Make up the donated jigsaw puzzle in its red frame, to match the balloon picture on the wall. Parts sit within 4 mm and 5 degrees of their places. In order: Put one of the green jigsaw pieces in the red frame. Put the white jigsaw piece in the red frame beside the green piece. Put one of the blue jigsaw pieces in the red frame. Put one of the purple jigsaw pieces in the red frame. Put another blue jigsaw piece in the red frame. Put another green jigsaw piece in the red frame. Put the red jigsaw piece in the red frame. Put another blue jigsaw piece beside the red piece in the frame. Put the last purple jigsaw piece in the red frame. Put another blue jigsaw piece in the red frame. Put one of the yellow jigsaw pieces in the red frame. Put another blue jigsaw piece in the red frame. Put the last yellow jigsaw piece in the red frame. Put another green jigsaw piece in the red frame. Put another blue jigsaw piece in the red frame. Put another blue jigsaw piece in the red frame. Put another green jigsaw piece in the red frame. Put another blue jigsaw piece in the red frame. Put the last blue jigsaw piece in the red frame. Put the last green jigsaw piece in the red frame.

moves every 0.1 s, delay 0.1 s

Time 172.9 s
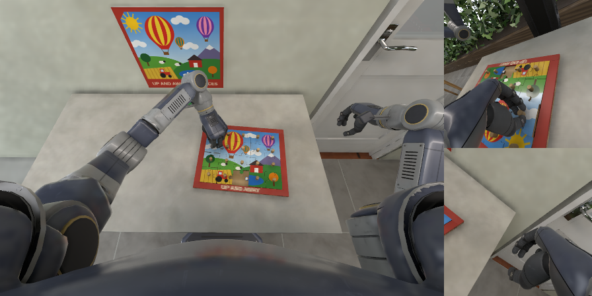C562 R605626334500600500500500600026t515527624i523567625m506567625r490540566l479539560e601612241 L490651333498600495441503581005t514465624i524445625m506444625r490458561l478460555e432605299 E500562

hold
L499500499
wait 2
Lt500498500m500501500
L499499499t499500500i500501500m500501500
Lt500502500i500498500m500498500
Lt500503500i500497500m500497500
L499498499t500504500i500495500m500495500
L499495499t500508500i500489500m500491500r500500501l500500501
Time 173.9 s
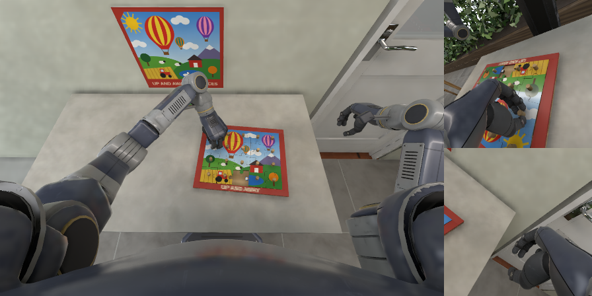C562 R605626334500600500500500600026t515527624i523567625m506567625r490540566l479539560e601612241 L489652333498600495441503581008t514467624i524444625m506443625r490458561l478460555e433605299 E500562

L499488499t501505500m500491500r500500502l500501502
L499483501500499500500t501504500l501501503
L496481507500494500500r500500502l501501503
L492482515501489500500r500500502e492491505
L487489526501483499500r500500502
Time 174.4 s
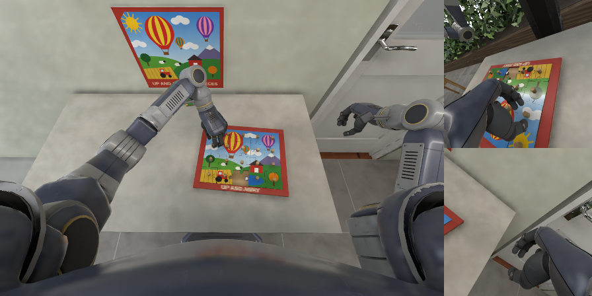C562 R605626334500600500500500600026t515527624i523567625m506567625r490540566l479539560e601612241 L489645334498600495438503578026t515474624i524433625m506433625r490459563l479461558e432604300 E500562

L484496535501477499500
L482500539501473500500r500501501
L481500541501472500500r500501501
L481499542501471500500
L481499543502471501500
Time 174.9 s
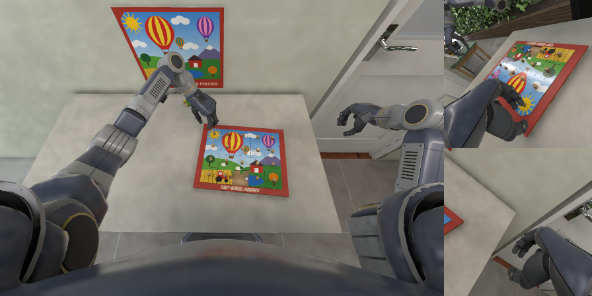C563 R605626334500600500500500600026t515527624i523567625m506567625r490540566l479539560e601612241 L481642354501600496410503544026t515474624i524433625m506432625r490459565l479461559e428600302 E500562

L481499543502471501500
L481500542502471501500
L481500542502471501500e498488508
L482500542502472501500
L483505540502473501500
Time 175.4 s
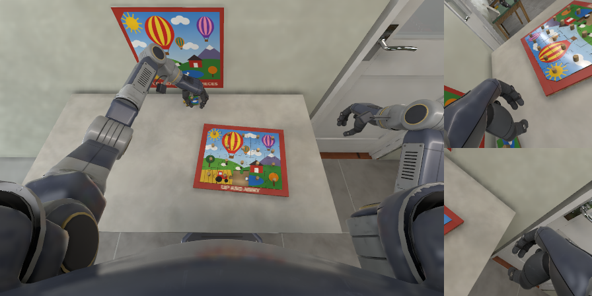C563 R605626334500600500500500600026t515527624i523567625m506567625r490540566l479539560e601612241 L471642378501600498401501489026t515474624i524433625m506432625r490460566l479461559e427594306 E500562

L485510536502476501500
L488513527501482501500
L493514517501488501500
L497509508501494501500
hold
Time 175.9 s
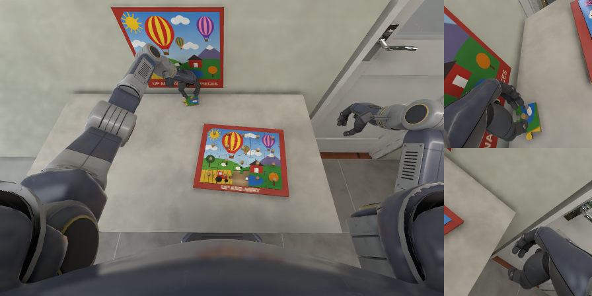C563 R605626334500600500500500600026t515527624i523567625m506567625r490540566l479539560e601612241 L463648396500600499412500452026t515474624i524433625m506432625r490460566l479461559e432588310 E500562

L499500500501499500500
hold
L499499499
hold
L499500499t500497500i500504500m500504500
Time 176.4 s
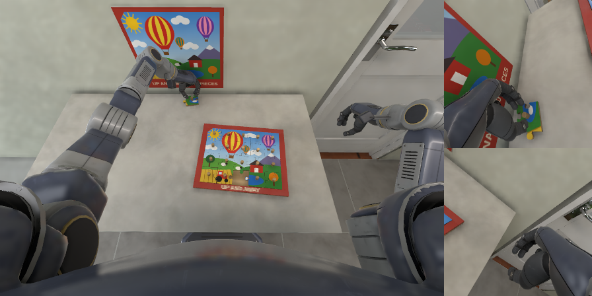C562 R605626334500600500500500600026t515527624i523567625m506567625r490540566l479539560e601612241 L463649397500600501413501450026t515474624i524433625m506432625r490460566l479461559e431589310 E500562

L498505500t500489500i500511500m500511500
L498510500498500500500t501497500i500502500m500501500
L498512499t501496499i500502499m500501499r500500498l500500498
L499510499t501496499i500502499m500502499r500500497
L500506499r500500497l500500497
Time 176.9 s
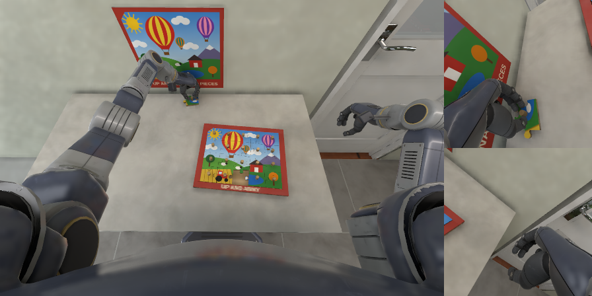C562 R605626334500600500500500600026t515527624i523567625m506567625r490540566l479539560e601612242 L463653398500600502413501450015t515468624i524438625m506437625r490460565l479461558e433588311 E500562

Lt500497500r500500497
Lr500499498l500499498
hold
Lt500499500
hold
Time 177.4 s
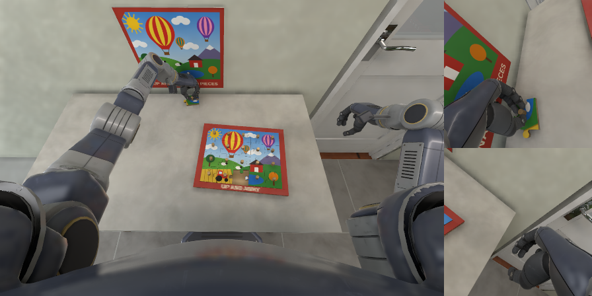C562 R605625335500600500500500600026t515527624i523567625m506567625r490540566l479539560e601612242 L463653398500600504414502450008t516464624i524441625m506441624r490459561l478460556e433589311 E500562

hold
L499500498t500498499
L499492498r500500499
L500483497
L504475490496501500500t500499500i500501500
L510471481497502500500
L515479468497503500500e481515486
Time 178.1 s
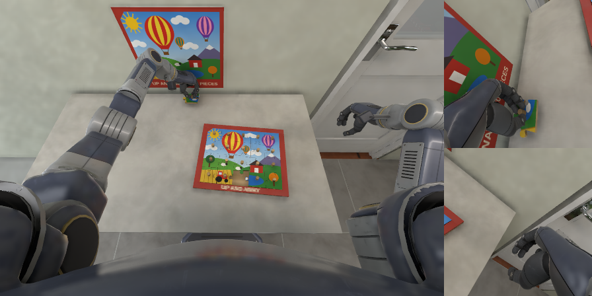C563 R605626334500600500500500600026t515527624i523567625m506567625r490540566l479539560e601612241 L464648396500600503414502450007t516463623i524441625m506441624r490459560l478460555e429592308 E500562

L520484459498504500500
L524491453498504500500m500501500
L527496450499504500500
L528500448499504500500
L528500447499504500500i499501500
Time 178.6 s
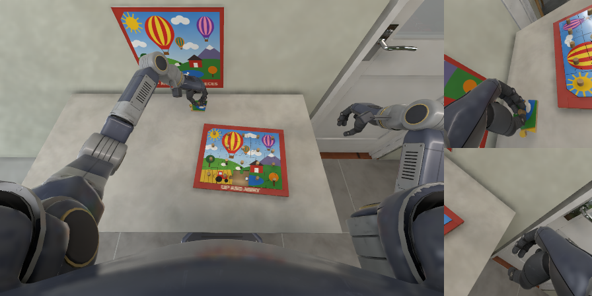C563 R605625334500600500500500600026t515527624i523567625m506567625r490540566l479539560e601612241 L475640374500600500411500455007t516463623i524442625m506442624r490459560l478460555e421604296 E500562

L528499447499504499500
L528499447499504499500e502519477
L528500448500504500500e503516478
L527500448500504500500
L527500448499504500500
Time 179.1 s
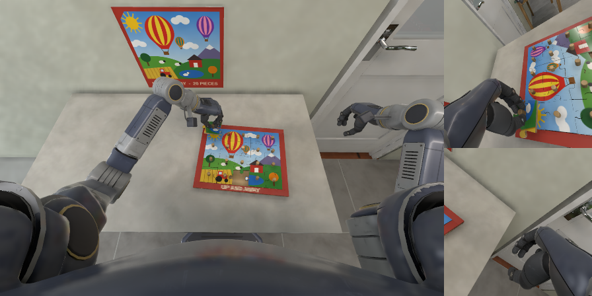C562 R605625334500600500500500600026t515527624i523567625m506567625r490540566l479539560e601612241 L491640345500600500408500461007t515463623i523442625m506442624r490459560l478460555e422617281 E500562

L527500449499504500500
L527499449500505500500
L527499448500505500500
L526501450499504500500
L524503454499503500500e511508481
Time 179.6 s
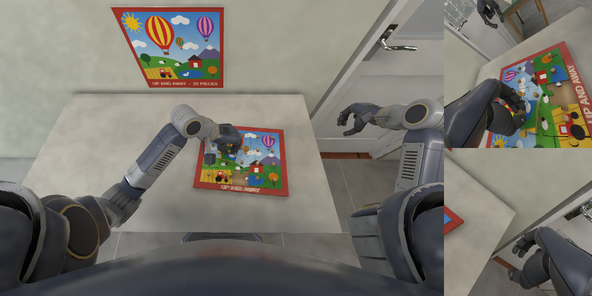C562 R605626334500600500500500600026t515527624i523567625m506567625r490540566l479539560e601612241 L506640317500600500405500469007t515463623i523442625m506442624r490459560l478460555e428625268 E500562

L518505464500503500500e508507482
L512508475e507506483
L506512486
L502515495
L499513499t499499500
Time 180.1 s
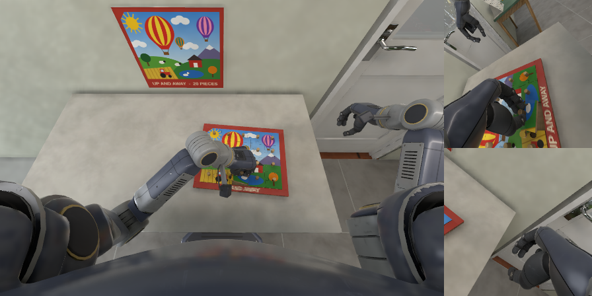C562 R605626334500600500500500600026t515527624i523567625m506567625r490540566l479539560e601612241 L516644300500600500404500473007t515463623i523442625m506442624r490459560l478460555e433629258 E500562

L499506499
hold
L499500499t500498500
hold
Li500501500m500501500
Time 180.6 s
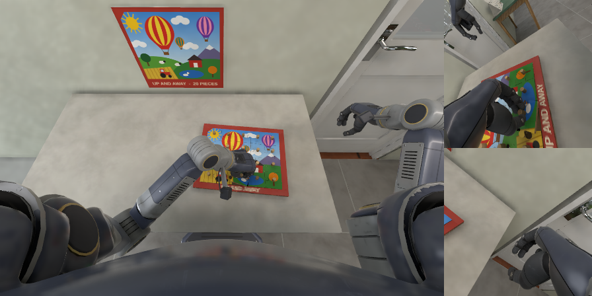C562 R605626334500600500500500600026t515527624i523567625m506567625r490540566l479539560e601612241 L516648299500600500404500473007t515463624i523442625m506442625r490459560l478460555e435630253 E500562

Li500502500
L499500498500491500500t501498499m500502500
L498499498501478501500t501497499
L498499498501480501500
L499500498501491500500
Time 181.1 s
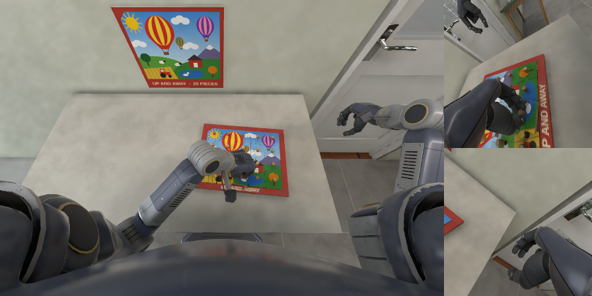C562 R605626334500600500500500600026t515527624i523567625m506567625r490540566l479539560e601612241 L516648299499600500409499458006t515463624i523443626m506442625r490459560l478460555e439631245 E500562

L499501500i500502499
L498502500
L498503499
L499505499
L499505499
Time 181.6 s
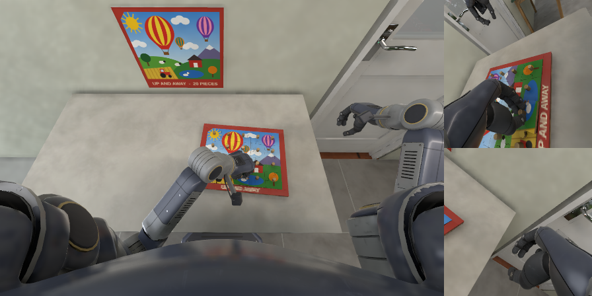C562 R605626334500600500500500600026t515527624i523567625m506567625r490540566l479539560e601612241 L515649299499600500413499451005t515463624i524443625m506442625r490459560l478460555e445631237 E500562

L499505499
L499503499
hold
hold
Lt500498500i500501500
L499499499t500499500i500501500m500501500
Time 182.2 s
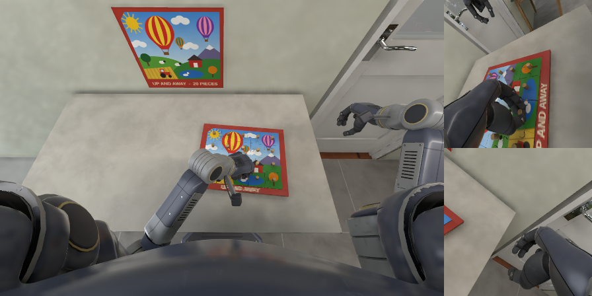C562 R605626334500600500500500600026t515527624i523567625m506567625r490540566l479539560e601612241 L515651299499600501413499451005t515463624i524443625m506442625r490459560l478460555e447630234 E500562

Lt500501500i500499500m500499500
L499499499t500503500i500497500m500497500
L499498499t500504500i500496500m500496500
L499495499t500506500i500494500m500494500r500500501
L499489499t500507500i500493500m500493500r500500502l500500502
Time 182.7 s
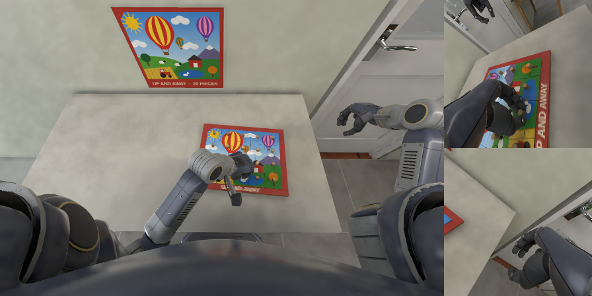C562 R605626334500600500500500600026t515527624i523567625m506567625r490540566l479539560e601612241 L515651299499600501413499451010t515466624i524440625m506440625r490459560l478460555e446631235 E500562

L498483500500499500500t500506500i500494500r500501504l501501503e475501538
L490479503500497500500t500504500e481499530
L480479507500493500500r500500502l500501502
L468487512500489500500r500500502
L458495516500486500500l500500501
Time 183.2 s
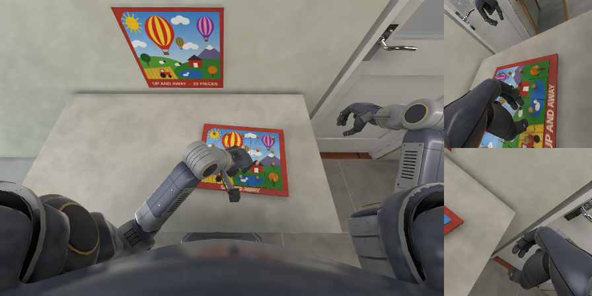C562 R605626334500600500500500600026t515527624i523567625m506567625r490540566l479539560e601612241 L511642301499600501416499446025t515473624i524433625m506433625r490460564l479461558e439631246 E500562

L451496518500483500500
L448494519500482500500t500501500
L447491521500482500500
L447488521500482500500
L447487521500482500500
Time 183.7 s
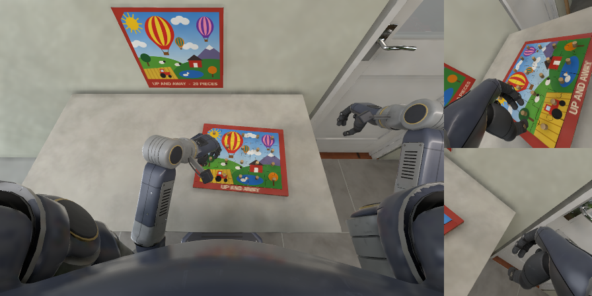C562 R605626334500600500500500600026t515527624i523567625m506567625r490540566l479539560e600612242 L485638312500600500437500422026t515474624i524433625m506433625r490460566l479461559e452630232 E500562

L448486520500482501500
L448486520500482501500
L448487520500482500500
L448487520500482500500e465497523
L449487520500483500500e462494522
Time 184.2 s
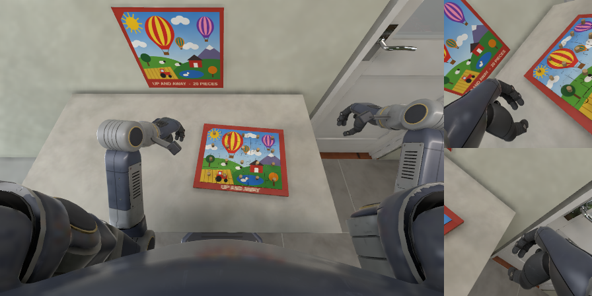C562 R605626334500600500500500600026t515527624i523567625m506567625r490540566l479539560e601612241 L456630324500600500468500405026t515474624i524433625m506433625r490460566l479461559e439631244 E500562

L451489519500484500500e469492518
L456492517500485500500e477493514
L468496512501488500500e485495509
L479498507501492500500e492497504
L489499503
